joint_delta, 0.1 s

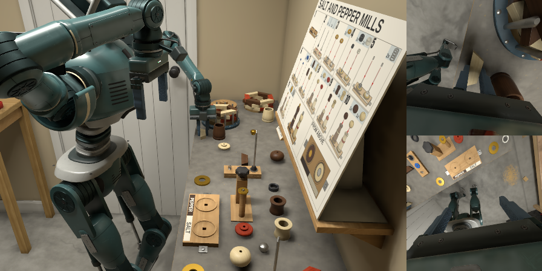R joints 138 52 -101 123 -50 97 -109, 300 -184 366, 0 0 -100, 0 -100 0, 110. L joints 90 97 -126 132 -115 64 151, 242 376 15, 1 -1 -100, 94 35 0, 23. Torso joints 455. Base. Camera 646 -853 662, -28 85 -45, 95 31 0

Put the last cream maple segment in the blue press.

L504508510507508512495477 B500500500
